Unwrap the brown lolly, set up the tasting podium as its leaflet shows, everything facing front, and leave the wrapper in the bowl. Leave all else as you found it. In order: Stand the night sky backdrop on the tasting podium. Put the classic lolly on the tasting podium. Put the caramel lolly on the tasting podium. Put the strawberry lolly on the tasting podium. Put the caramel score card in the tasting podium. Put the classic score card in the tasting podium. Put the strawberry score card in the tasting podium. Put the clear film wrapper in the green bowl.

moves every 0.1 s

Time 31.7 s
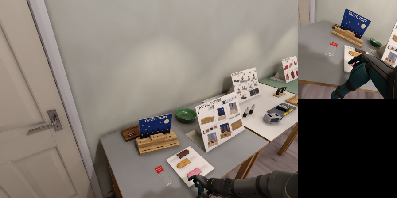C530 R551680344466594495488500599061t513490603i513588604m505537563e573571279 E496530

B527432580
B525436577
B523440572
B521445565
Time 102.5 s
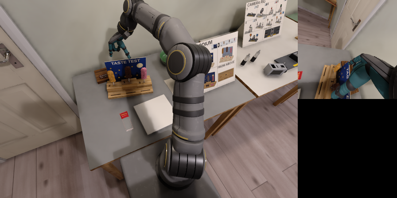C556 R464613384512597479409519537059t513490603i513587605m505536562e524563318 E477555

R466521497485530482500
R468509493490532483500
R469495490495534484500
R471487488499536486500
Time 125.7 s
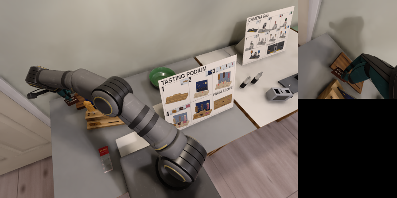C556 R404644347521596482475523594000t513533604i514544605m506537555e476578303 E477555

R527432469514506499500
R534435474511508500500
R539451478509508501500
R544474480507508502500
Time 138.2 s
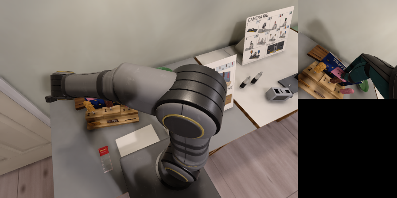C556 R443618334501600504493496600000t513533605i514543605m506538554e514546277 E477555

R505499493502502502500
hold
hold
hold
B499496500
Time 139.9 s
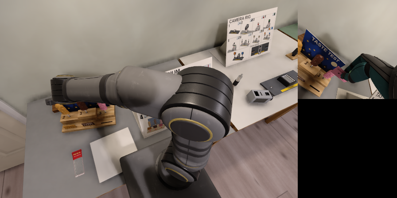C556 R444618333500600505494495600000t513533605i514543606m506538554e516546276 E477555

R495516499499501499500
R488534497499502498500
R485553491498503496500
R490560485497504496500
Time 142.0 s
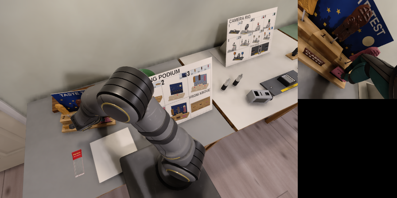C556 R443665331510599499500501600000t513533604i514543605m506538554e489558289 E477555

R504501500502493501500
R503500500502495500500
R502500500501497500500
hold
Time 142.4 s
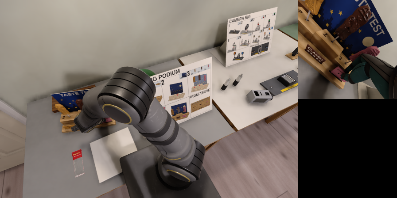C556 R444666331510599501494499600000t513533604i514543605m506538554e489557288 E477555

hold
R501500501
R501502501500499501500
R502504502501498501500
R502505502
R501504502
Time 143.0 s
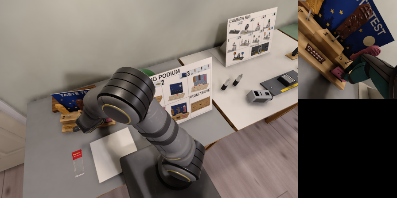C556 R444667332509600502492499600000t513533604i514543605m506538554e489557288 E477555

R500503502
R499502503
R499502502
R498503500
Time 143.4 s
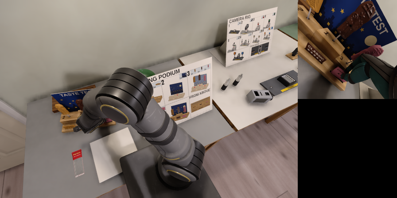C556 R444668332509600502492498600000t513533604i514543605m506538554e488558289 E477555

R499504499500500502500
R501505500499500504500
R503505501499500506500
R504504502498500507500
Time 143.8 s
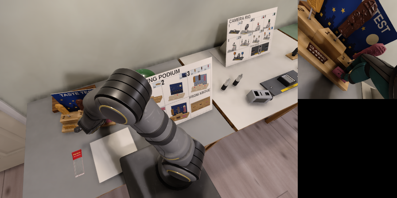C556 R444669332507600502492499600000t513533604i514543605m506538554e488558289 E477555

R504504501498500507500
R505503501498500507500
hold
R502501501
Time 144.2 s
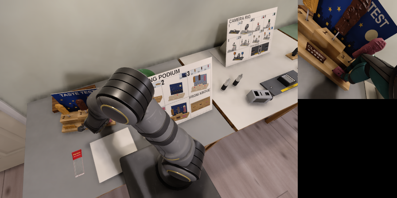C556 R445671332498600500492500600000t513533604i514543605m506538554e489558288 E477555

hold
hold
hold
Rt501504499i500498499
R501500499t500499500i500501500
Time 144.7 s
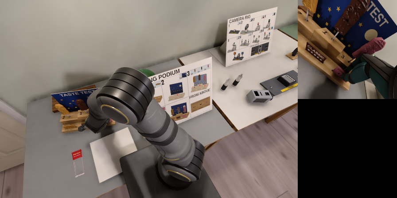C556 R445671332497600500492500600000t513533604i514543605m506538554e489558288 E477555

hold
R501499498t500499500i500502501
R501495499t500499500i499504501
R501490498t500498500i499505501
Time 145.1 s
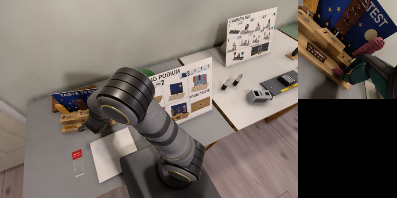C556 R445670332497600500492500600000t513530605i514544606m506538554e489557288 E477555

R501482497t500493500i498511500m500499503
R502475494t500494500i499509500m500499506
R503466490t500497500i499506499m500499506
R503462487499501500500t500501500i500501499m500499503
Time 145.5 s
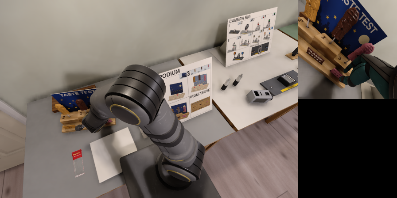C556 R445664330497600500492500600006t513525605i513551606m506536558e495553286 E477555

R499471485496504499500t500497500i500505500m500500502
R493486484492510498500t500491500i500510500m499500502
R484499477494519497500t500485500i500516500
R477504468499528498500t500482500i500518500m500500502
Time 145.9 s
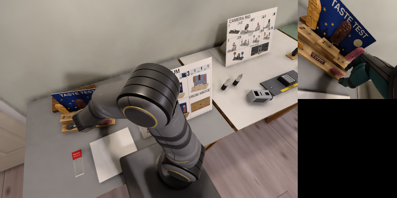C556 R443656324498600494503506600018t513518605i513560606m505536561e498551284 E477555

R472504460503534498500
R470504456504538499500
R469505454502539498500
R468506454500539498500
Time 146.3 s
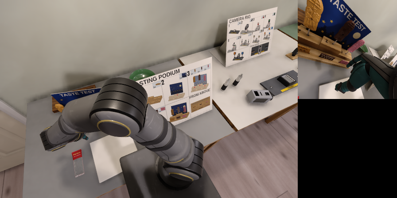C556 R433657309499600498544502590037t512505605i513573606m506536562e485559282 E477555

R468506454499539498500
R469506455500539499500
R471508457501537499500
R474512461501534499500
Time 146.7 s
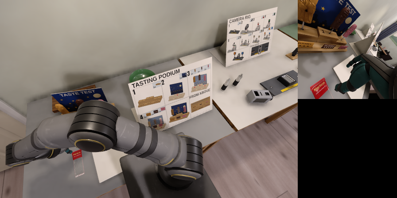C556 R422659293500600499580501560037t512505605i513573606m506536562e471573279 E477555

R480519471501525500500
R487525482500516500500
R494526492500508501500
R498521498
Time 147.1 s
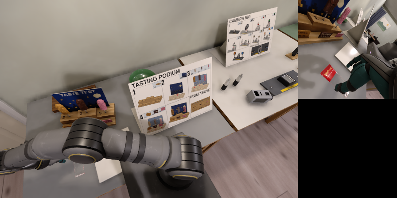C556 R417667285501600500592499539037t512505605i513573606m506536562e464586277 E477555

R500513500
hold
hold
hold
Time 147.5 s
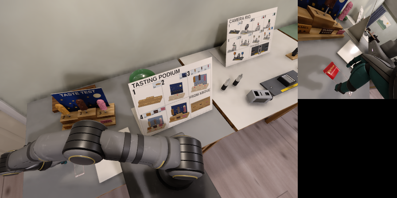C556 R416671285500600500592500539037t512505605i513573606m506536562e463588276 E477555

hold
hold
R503506499
R505514498500499500500t500503500i500498500
R506518497i500497500
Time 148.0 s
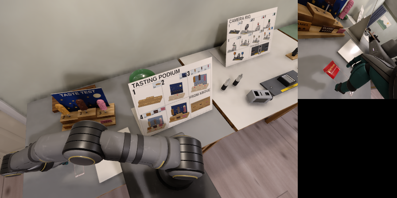C556 R417673284500600500592500539036t512506605i513573606m506536562e463588276 E477555

R504516498t500508500i500493500m500500498
R502512500t501500500i499500500m499500500
R501508501500500500500t500504500i500496500
R501505501t500498500i500502500m500500501
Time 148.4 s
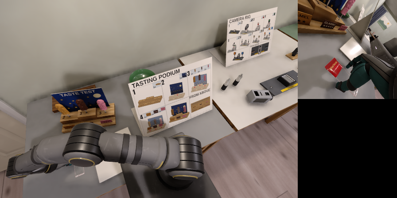C556 R418678284500600500592500539030t513510605i513569606m505536562e462590276 E477555

hold
hold
Rt500502500i500497500
Rt500505500i500496500
Ri500496500
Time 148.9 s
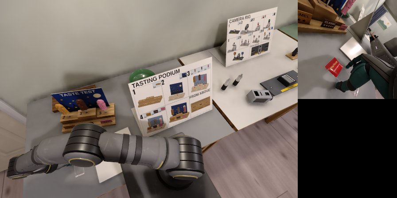C556 R418678284500600500592500539030t513510605i513568606m505536562e462591276 E477555

Rt500505500i500495500
Rt500504500i500495500
Rt500504500i500494500
Rt500504500i500494500
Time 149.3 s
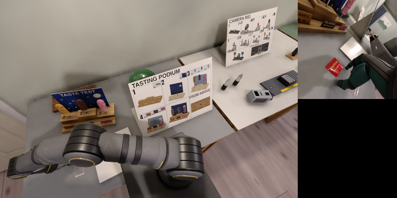C556 R418678284500600500592500539022t513515605i513562606m505536562e462591276 E477555

Rt500504500i500494500
Rt500505500i500494500
Rt500505500i500494500
Rt500505500i500494500
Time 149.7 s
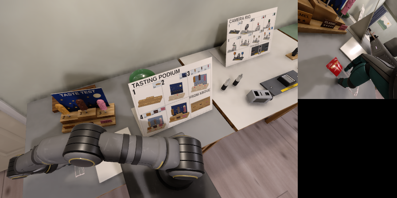C556 R418678284500600500592500539013t513520605i513555606m505536562e462591276 E477555

Rt499505500i500494500
Rt500505500i501493500
Rt500505500i501493500
Rt500506500i501493500
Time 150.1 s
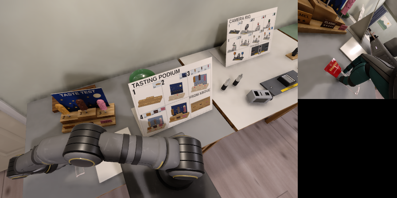C556 R418678284500600500592500539004t513526605i514548606m505536562e462591276 E477555

Rt500506500i501493499
Rt500506500i501493498
Rt500506500i501493498
hold
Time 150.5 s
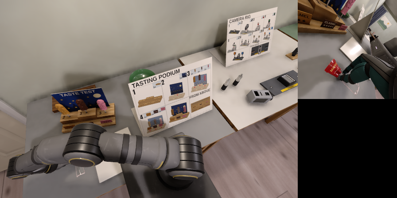C556 R418678284500600500592500539000t512529606i514543606m505536562e462591276 E477555

Rt501507498i501494498
Rt501512496i502489496m500500498
Rt502516494i503486494m500500497
Ri502486494
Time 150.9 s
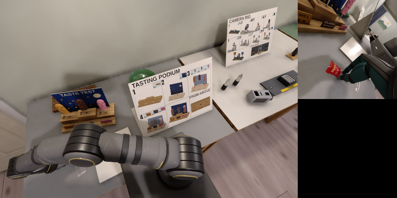C556 R418678284500600500592500539000t512530605i514543606m505536561e462591276 E477555

Rm500500497
Rm500500497
Rt502515495
R500498501m500500497
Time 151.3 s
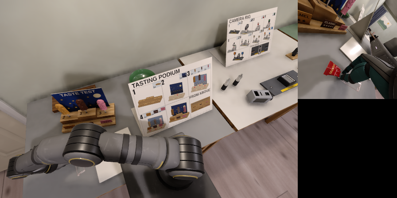C556 R418678284500600500592500539000t512530605i515543606m505536557e462591276 E477555

R500490501
R500478501m500500497
R501463501
R501454501m500501498
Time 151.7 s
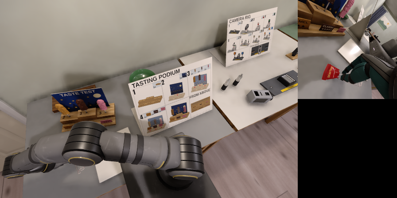C556 R418674284500600500592500539000t511530605i515543605m505536555e463587276 E477555

R501455501
R501463501
R500477500m500501499
hold
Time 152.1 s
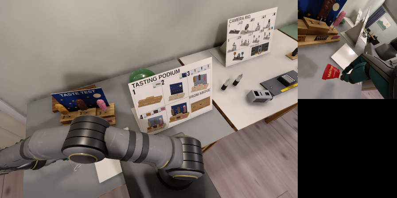C556 R418659284500600500592500539000t512530605i515543605m505537553e466580276 E477555

hold
R501499501
hold
hold
hold
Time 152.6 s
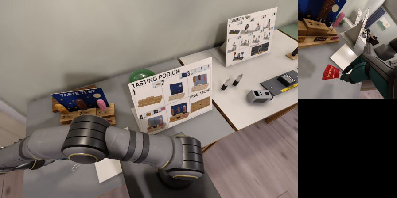C556 R418658284500600500592500539000t512530605i515543605m505538552e466580276 E477555

hold
hold
hold
hold
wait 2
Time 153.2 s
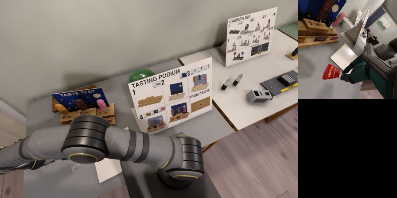C556 R418658284500600500592500539000t512530605i515543606m505538552e466580276 E477555

hold
hold
hold
hold
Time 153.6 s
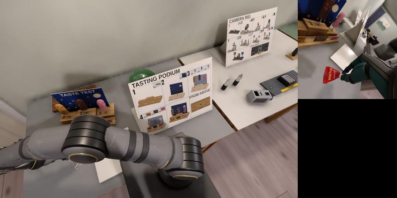C556 R418658284500600500592500539000t511531605i515543605m505538552e466580276 E477555

hold
hold
hold
hold
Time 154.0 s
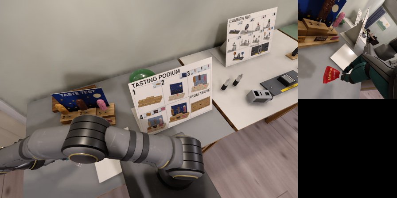C556 R418658284500600500592500539000t511531605i515543605m505538552e466580276 E477555

hold
hold
hold
hold
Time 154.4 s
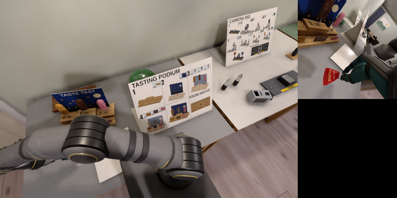C556 R418658284500600500592500539000t512530605i515543605m505538552e466580276 E477555

hold
hold
hold
hold
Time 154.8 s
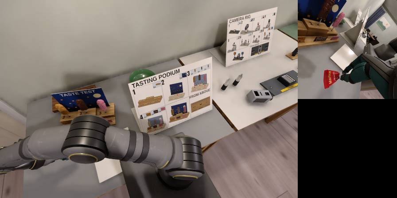C556 R418658284500600500592500539000t512530605i515543605m505538552e466580276 E477555

hold
hold
hold
hold
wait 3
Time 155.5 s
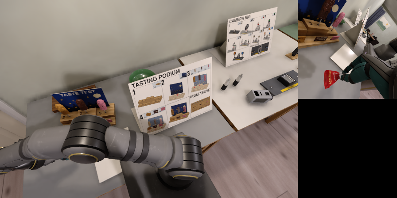C556 R418658284500600500592500539000t511530605i515543605m505538552e466580276 E477555

hold
hold
hold
hold
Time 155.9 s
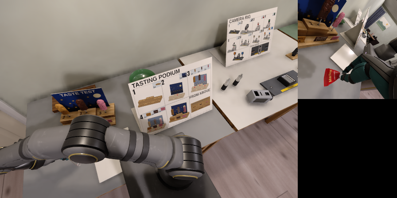C556 R418658284500600500592500539000t511530605i515543605m505538552e466580276 E477555

hold
hold
hold
hold
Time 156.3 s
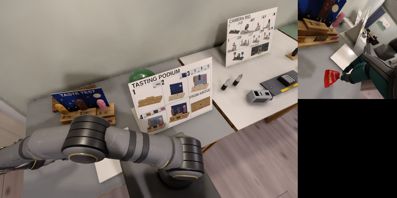C556 R418658284500600500592500539000t511531605i515543605m505538552e466580276 E477555

hold
hold
hold
hold
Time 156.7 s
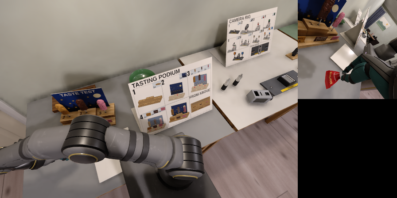C556 R418658284500600500592500539000t510531605i515542605m505538552e466580276 E477555

hold
hold
hold
hold
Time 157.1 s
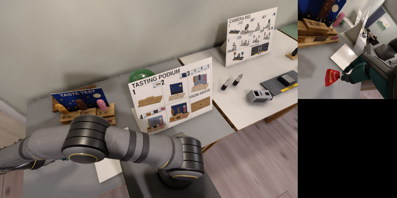C556 R418658284500600500592500539000t510531605i515543605m505538552e466580276 E477555

hold
hold
hold
hold
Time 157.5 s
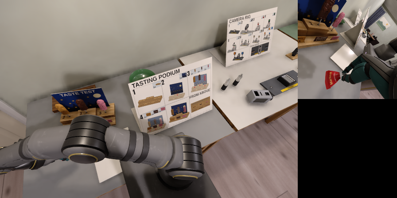C556 R418658284500600500592500539000t508531605i515542605m505538552e466580276 E477555

hold
hold
hold
hold
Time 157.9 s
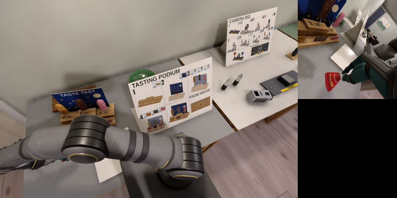C556 R418658284500600500592500539000t507532604i515541605m505538552e466580276 E477555

hold
hold
hold
hold
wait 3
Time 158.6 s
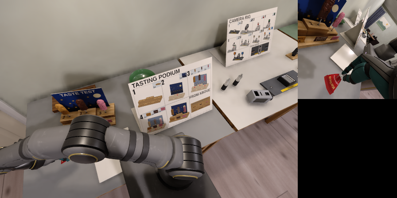C556 R418658284500600500592500539000t505533604i515540605m505538552e466580276 E477555

hold
hold
hold
hold
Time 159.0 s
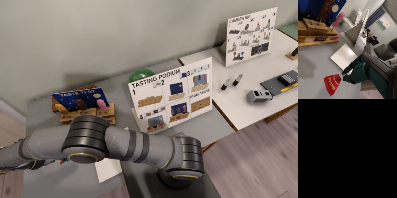C556 R418658284500600500592500539000t505533604i515540605m505538552e466580276 E477555

hold
hold
hold
hold
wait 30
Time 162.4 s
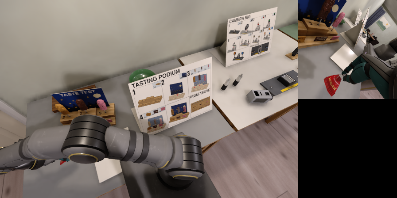C556 R418658284500600500592500539000t505533604i515540604m505538552e466580276 E477555

hold
hold
hold
hold
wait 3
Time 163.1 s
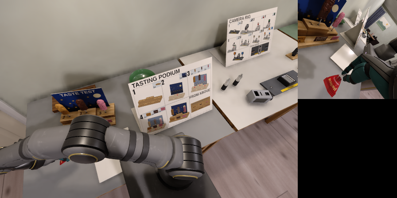C556 R418658284500600500592500539000t505533604i515540604m505538552e466580276 E477555

hold
hold
hold
hold
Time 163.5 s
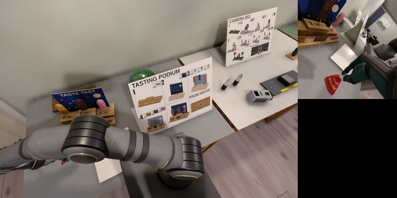C556 R418658284500600500592500539000t504532604i515540604m505538552e466580276 E477555

hold
hold
hold
hold
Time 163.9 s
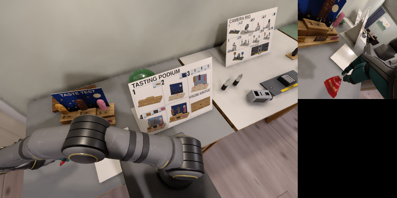C556 R418658284500600500592500539000t504532604i515540604m505538552e466580276 E477555

hold
hold
hold
hold
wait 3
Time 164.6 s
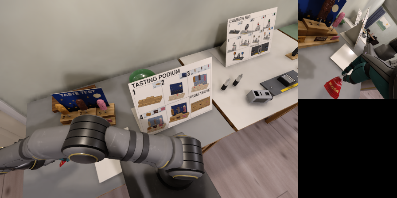C556 R418658284500600500592500539000t504533604i515540604m505538552e466580276 E477555

hold
hold
hold
hold
hold
